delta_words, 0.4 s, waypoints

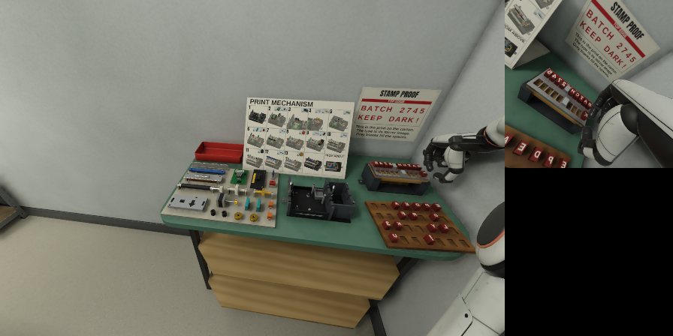R 613 434 535, 9 100 0, 14 -1 99, 8, tips 24 46 155, 25 88 156, 9 62 103, -14 58 90, -30 56 80. Base. Camera 535, 0 60 80, 100 0 0

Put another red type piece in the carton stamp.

R right 1 down 49 near 62 ccw 3 tipright 2 open 1t500500500i500500500m500500503r500499503l500500503 B500500500
